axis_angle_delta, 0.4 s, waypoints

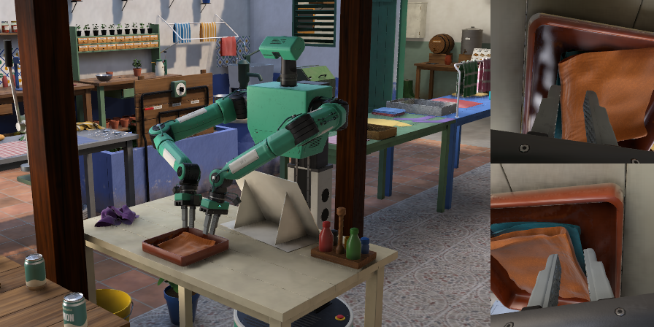R 626 -64 69, 28 23 -93, -96 4 -28, 26. L 629 49 69, 27 -8 -96, 96 -4 27, 26. Base. Camera 2283 1616 887, -74 -62 -24, -64 77 -1

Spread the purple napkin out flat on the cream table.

right position: 0.8 -2.0 5.8; rotation: -0.40 0.40 0.82 10.5; gripper: 3.5
left position: -0.4 -0.4 4.1; rotation: 0.05 0.59 0.81 4.3; gripper: 2.9
base: 0.0 0.0 0.0
